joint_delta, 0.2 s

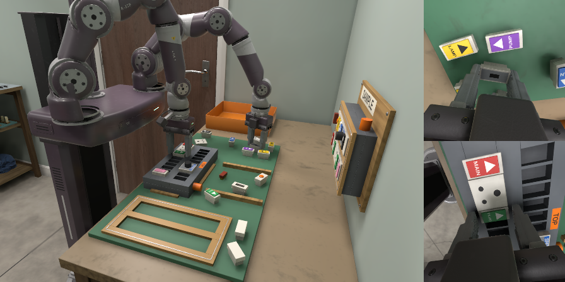R joints -47 24 28 118 -2 10 -41, 261 26 71, 0 -1 -100, 100 0 0, 55. L joints 7 42 25 82 0 30 -118, 491 247 46, 0 0 -100, -93 36 0, 44. Torso joints 718. Base. Camera 630 -747 481, -28 87 -40, 95 32 3

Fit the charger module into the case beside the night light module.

R506476488511503525496500 L499471494515500520501490 B500500500
